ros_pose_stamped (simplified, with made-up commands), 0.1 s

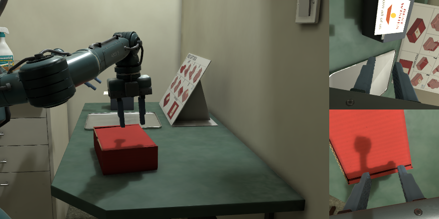R 503 -67 936, 7 2 -100, 99 15 8, 44. L 366 622 928, 79 -1 -61, 61 -7 79, 29. Base. Camera 467 -985 1185, 13 96 -23, 99 -13 1
right_pose: {position: {x: 0.5027, y: -0.0671, z: 0.9364}, orientation: {x: 0.651, y: 0.758, z: 0.031, w: 0.023}}
right_gripper: {position: 0.0441}
left_pose: {position: {x: 0.3662, y: 0.6219, z: 0.9285}, orientation: {x: 0.658, y: 0.612, z: 0.317, w: 0.305}}
left_gripper: {position: 0.0292}
base: {forward: 0.0000, left: 0.0000, turn_left: 0.000}

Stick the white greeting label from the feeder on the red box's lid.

right_pose: {position: {x: 0.5022, y: -0.0663, z: 0.9362}, orientation: {x: 0.651, y: 0.758, z: 0.031, w: 0.024}}
left_pose: {position: {x: 0.3453, y: 0.6727, z: 0.9151}, orientation: {x: 0.622, y: 0.616, z: 0.345, w: 0.338}}
left_gripper: {position: 0.0297}
